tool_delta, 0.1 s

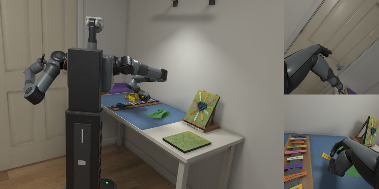R 73 607 1988, 13 93 34, 99 -12 -5, 0, tips 17 36 108, 25 59 109, 6 45 64, -13 42 57. L -726 301 1856, 42 12 90, 89 11 -44, 96, tips 17 13 122, 29 -106 123, 6 -107 125, -18 -107 121. Camera 683, 2 27 96, 100 -8 0

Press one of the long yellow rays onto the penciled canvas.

R480553491487523521500t501506497i500494497m500500500r500499501 L500500500500500500500
